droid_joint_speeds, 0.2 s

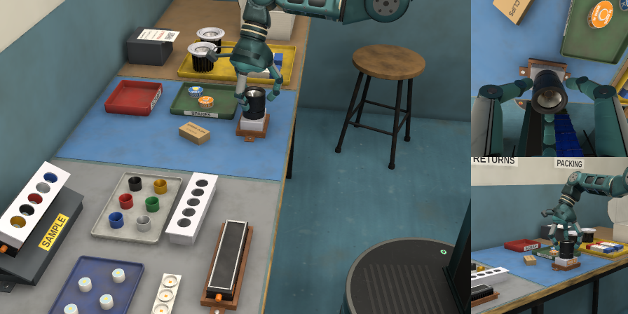R joints 14 31 62 32 -85 104, 557 -75 90, -6 -11 -99, -47 -87 12, 63, tips 0 -40 152, 34 20 152, -35 20 152. Torso joints 788. Base. Camera 574 1070 736, 2 -81 -59, -100 -2 0

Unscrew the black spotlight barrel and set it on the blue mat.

[-0.08, -0.23, 0.38, -0.49, 0.73, 1.71, 0.58, 0.000, 0.000, 0.000, 0.000, 0.000, 0.000, 0.000, 0.000, 0.000, 0.000, 0.000, 0.000, 0.00]
